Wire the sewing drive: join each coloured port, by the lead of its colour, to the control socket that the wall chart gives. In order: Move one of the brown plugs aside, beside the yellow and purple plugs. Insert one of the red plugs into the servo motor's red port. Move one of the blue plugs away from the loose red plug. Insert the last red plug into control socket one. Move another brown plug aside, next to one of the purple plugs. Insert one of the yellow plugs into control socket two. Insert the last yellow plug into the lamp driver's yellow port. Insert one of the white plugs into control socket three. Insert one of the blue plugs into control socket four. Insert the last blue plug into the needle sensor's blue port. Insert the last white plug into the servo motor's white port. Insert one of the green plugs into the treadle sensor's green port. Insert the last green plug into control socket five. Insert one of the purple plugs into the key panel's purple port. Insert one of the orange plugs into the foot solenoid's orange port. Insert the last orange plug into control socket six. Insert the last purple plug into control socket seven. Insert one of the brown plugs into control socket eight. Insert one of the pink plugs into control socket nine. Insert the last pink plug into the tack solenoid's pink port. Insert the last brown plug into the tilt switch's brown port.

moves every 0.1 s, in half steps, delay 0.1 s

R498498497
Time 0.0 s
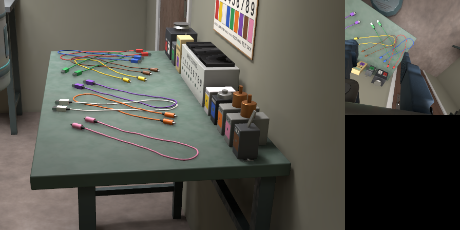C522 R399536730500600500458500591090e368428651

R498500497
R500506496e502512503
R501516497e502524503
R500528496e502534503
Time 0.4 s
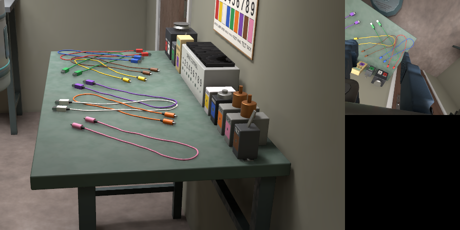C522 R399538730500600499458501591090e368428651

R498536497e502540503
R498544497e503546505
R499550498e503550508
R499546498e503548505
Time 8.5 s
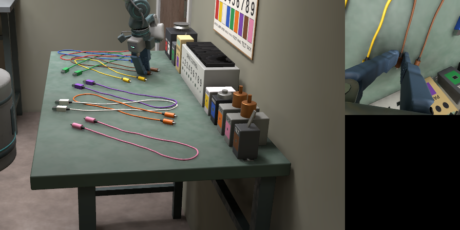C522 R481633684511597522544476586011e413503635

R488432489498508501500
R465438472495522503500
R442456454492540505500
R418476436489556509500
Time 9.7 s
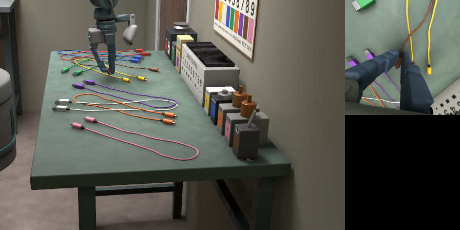C522 R452630661506600502594494535011e399490630

R499514498
R497502499
R497500499
hold
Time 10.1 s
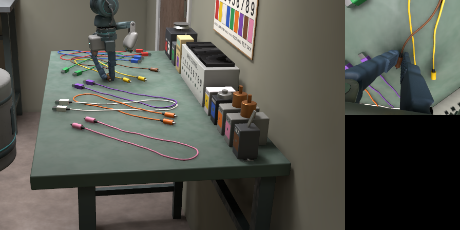C522 R452634661506600502593493535011e400491631

R499498498
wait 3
R499498498
hold
hold
R499496498500500500514
hold
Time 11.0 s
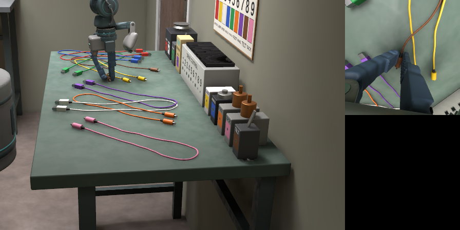C522 R452634660506600502593493535011e400491631

R499498498
hold
R499492498
R499480498
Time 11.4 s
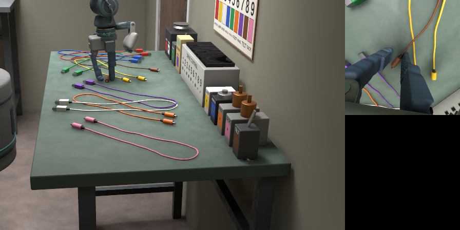C522 R452634660506600502593494535025e400491630

R498462501
R499442506502498499500
R501434521502490499500
R506442546500478500500
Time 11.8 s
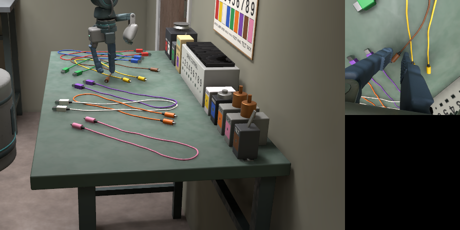C522 R452623662507600503592493538025e394487627

R511458576500464500500
R516474602501454497500
R517484618502446496500
R517486622503444498500
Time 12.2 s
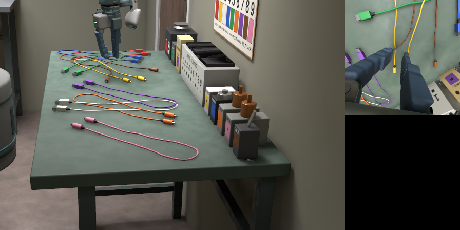C522 R455617679507600504579492560025e393488632

R517486622504444500500
R517486622504444500500
R517486622503442498500
R517484622504442500500
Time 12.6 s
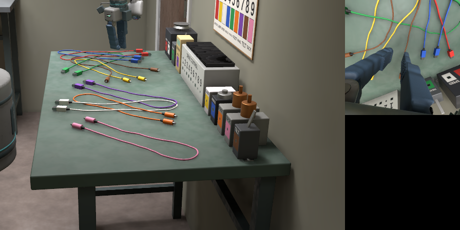C522 R459615708505600508544491589025e398498647

R517486618504446500500
R517488611504448500500
R514488591504456500500
R510490563504470500500
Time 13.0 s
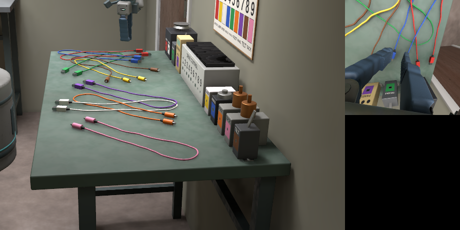C522 R462613731501599510508489599025e402511659

R505492533504484500500
R500496512
R500498500502498499500
hold
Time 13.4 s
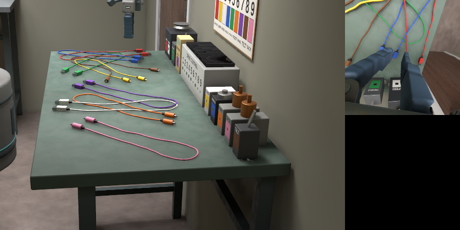C522 R463612736500599512500488599025e403514661

hold
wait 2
R500496496
hold
hold
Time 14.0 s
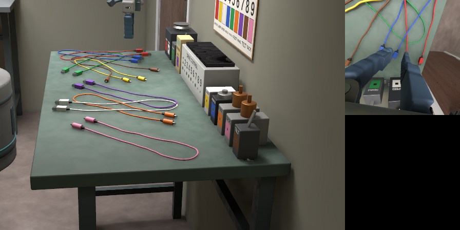C522 R463612736500599512500488599025e403514661

hold
B503503500
B511513500
R500498500 B521525500
B529535500
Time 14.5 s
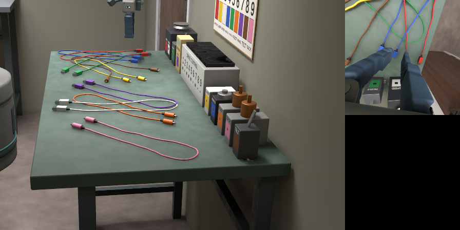C522 R464611739500599513500487599025e405514668

B532539500
B530537500
B523528501
B512515501
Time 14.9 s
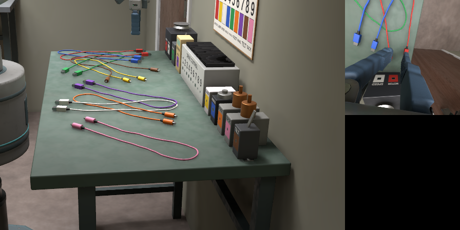C522 R469612760500599512500488599025e409514686

hold
hold
hold
hold
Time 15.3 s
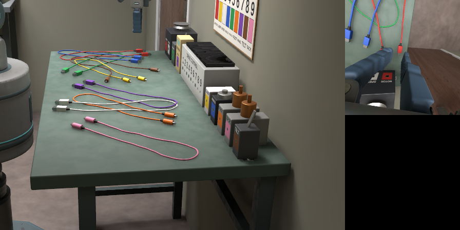C522 R469611762500599512500488599025e409514687

hold
hold
hold
R498510501500496500500
R498526504500492500500
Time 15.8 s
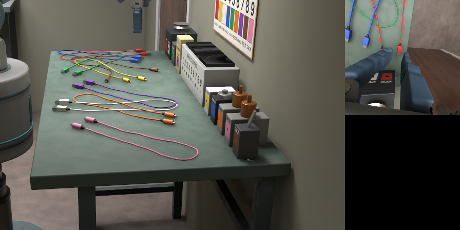C522 R469612762500599512500488599025e410515688

R498550508500488500500
R499564510502484499500
R498572508500484500500
R497562507500488500500
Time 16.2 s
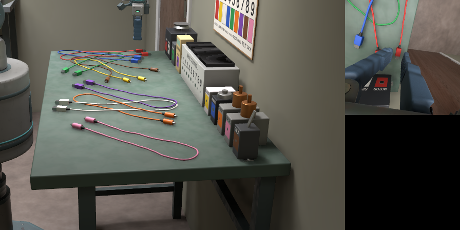C522 R469624765499599512490488599025e412522691

R497546502
R499530498502498499500
R500518496
R500510496
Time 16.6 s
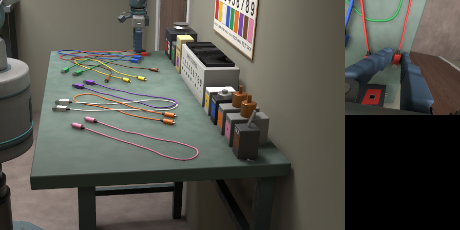C522 R469633765498599512486488598025e414526693

hold
hold
R500502496500500500476
hold
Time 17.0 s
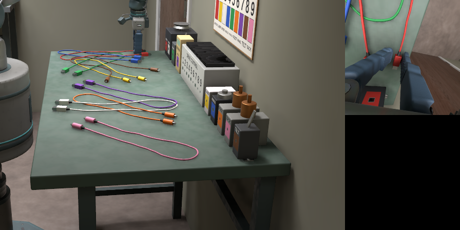C522 R469634765498599512486488598024e414526693

hold
hold
hold
hold
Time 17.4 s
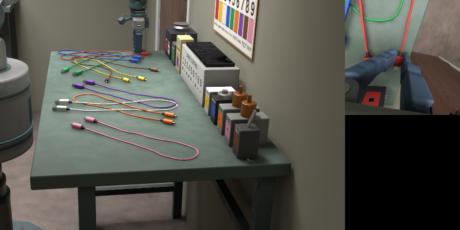C522 R469634765498599512486488598015e414526693

R500488496
R500472496
R502444496
R506428491503500501500
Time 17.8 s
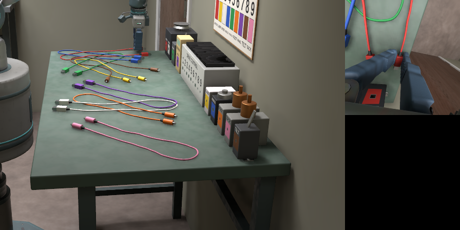C522 R469629765498599512486488598015e413524692

R524426475506496501500
R542442458507494503500
R557472456507494503500
R563502464506494501500
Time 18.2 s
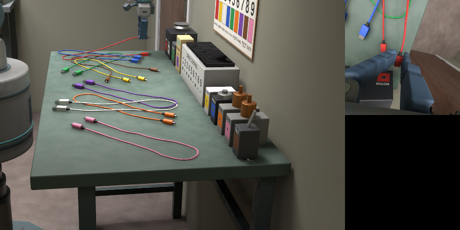C522 R477618759497599516483483597015e416519686

R554528480504496500500
R539538494
R521528503
R511514502
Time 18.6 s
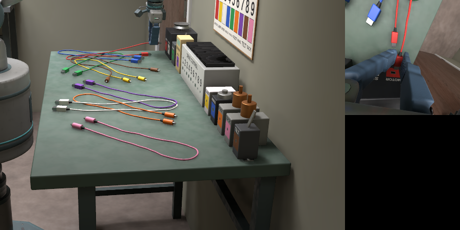C522 R486625757496598518481482597015e422527686

hold
R501498497
hold
hold
hold
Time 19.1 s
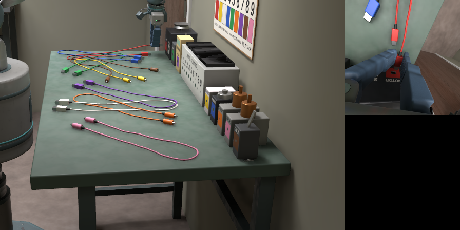C522 R487625757497598518481482597015e422527686

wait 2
R505498497503500501500
R512498497506500501500
R514498496506500501500
R511498498
R509496499
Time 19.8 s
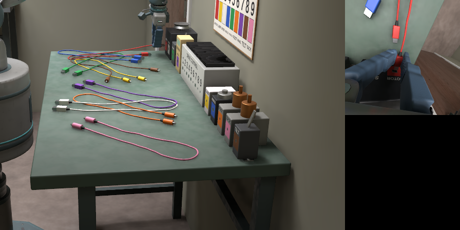C522 R489626757496598521482479596015e424529685

R510496501
R512496500
R514496500
R516496502
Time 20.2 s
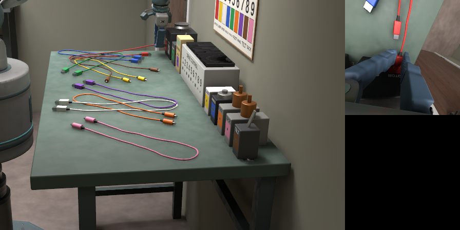C522 R491626757496598521482479596015e425532685

R518496502
R521494503
R525494503
hold
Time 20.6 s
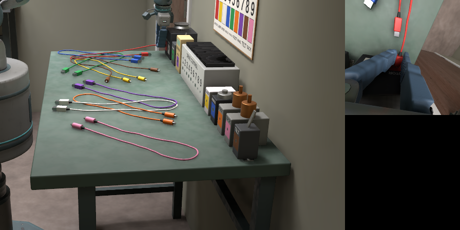C522 R493626758495598520482480596015e427536686

hold
R504496500
R496498498
R493498497
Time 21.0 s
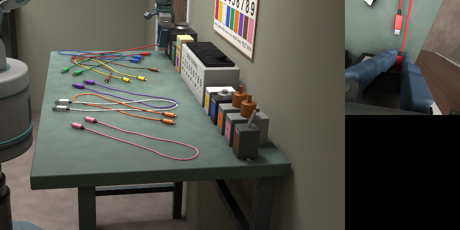C522 R494626758495598520482479596015e427535686

hold
hold
R495498496501500502510
R495498496501500502509
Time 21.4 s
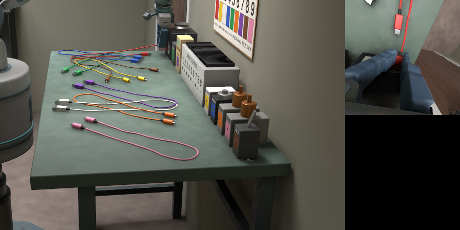C522 R494626758496598521482479596015e426534685

hold
hold
R498494497
R495486496
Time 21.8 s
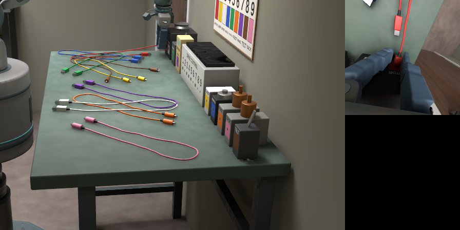C522 R493626758495598521482478596024e426533685

R491474497
R488460496
R484454494
R470456486499504498500
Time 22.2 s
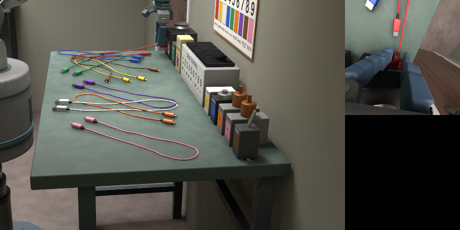C522 R492620758496598521482478596024e424528684

R453460476497508499500
R438468452496520500500
R436478430493532500500
R437486414490540499500
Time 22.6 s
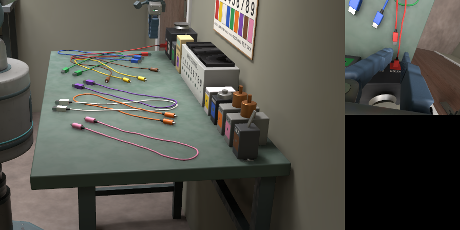C522 R483614753497598520489480597024e418516681

R444492413489542502500
R459496429492534503500
R474496452494524502500
R488498477496512500500
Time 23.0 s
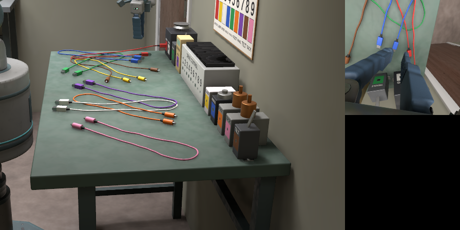C522 R472612736502599515516485598024e408500672

hold
hold
hold
R497508499
